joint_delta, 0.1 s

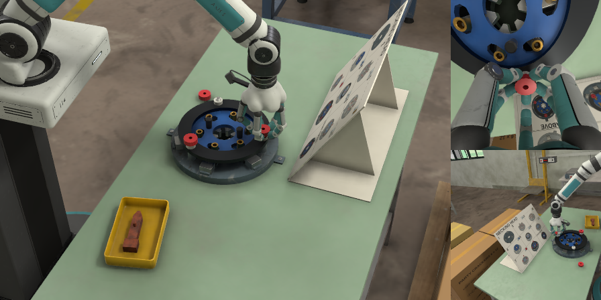R joints -14 38 100 0 41 -4, 595 137 890, 0 0 -100, 95 30 1, 27, tips 0 -22 146, 21 -6 146, 12 17 146, -12 18 146, -21 -7 146. Torso joints 698. Base. Camera 963 -1196 2108, -24 69 -68, 95 31 -2

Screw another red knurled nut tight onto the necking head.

R500502496501506754485t500514492i480506488m486481487r512481488l520507488 B500500500
